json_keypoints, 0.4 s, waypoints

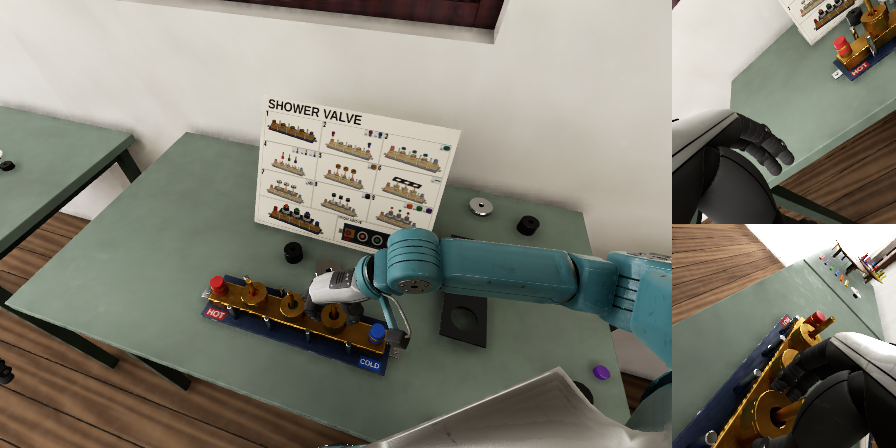R 341 -96 80, 0 0 -100, 57 82 0, 41, tips 15 17 124, 25 72 125, 6 73 126. L 341 390 154, 0 0 -100, -90 44 0, 56, tips 15 -11 124, 24 -82 126, 6 -83 125. Base. Head -19 50. Camera 111 -25 621, 61 -20 -77, -32 -95 0
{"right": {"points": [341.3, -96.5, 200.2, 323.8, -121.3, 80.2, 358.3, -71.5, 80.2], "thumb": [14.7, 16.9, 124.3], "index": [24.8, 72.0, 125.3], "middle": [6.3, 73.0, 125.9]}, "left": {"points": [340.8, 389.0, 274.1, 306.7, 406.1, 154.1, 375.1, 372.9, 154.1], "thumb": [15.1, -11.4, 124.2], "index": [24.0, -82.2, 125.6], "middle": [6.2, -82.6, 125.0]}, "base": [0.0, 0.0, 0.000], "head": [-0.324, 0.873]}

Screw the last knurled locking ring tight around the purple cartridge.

{"right": {"points": [341.9, -94.5, 199.1, 329.3, -113.2, 79.0, 355.9, -75.2, 79.2], "thumb": [16.0, 35.7, 120.7], "index": [23.7, 63.4, 123.5], "middle": [6.0, 63.7, 122.3]}, "left": {"points": [341.3, 388.9, 274.5, 306.9, 406.1, 154.6, 375.9, 372.6, 154.5], "thumb": [16.6, -10.7, 124.2], "index": [24.0, -82.9, 125.6], "middle": [6.2, -82.9, 125.5]}, "base": [-0.1, -0.1, 0.000]}
